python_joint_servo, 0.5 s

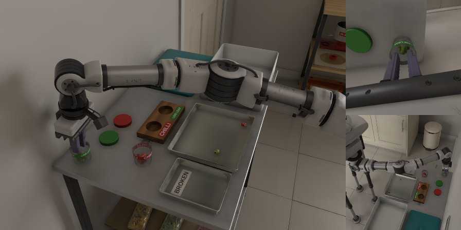R joints -19 99 -90 39 -89 91 -148, 810 444 53, 13 5 -99, -43 90 -1, 17. Torso joints 504. Base. Camera 224 698 616, 54 -58 -62, -74 -68 -1
arm.servo_j([-0.325, 1.735, -1.564, 0.686, -1.551, 1.591, -2.579])
arm.gripper.move(0.017)
torso.move(0.504)
base.move(0.000, 0.000, 0.000)

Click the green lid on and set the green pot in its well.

arm.servo_j([-0.350, 1.774, -1.555, 0.634, -1.541, 1.630, -2.607])
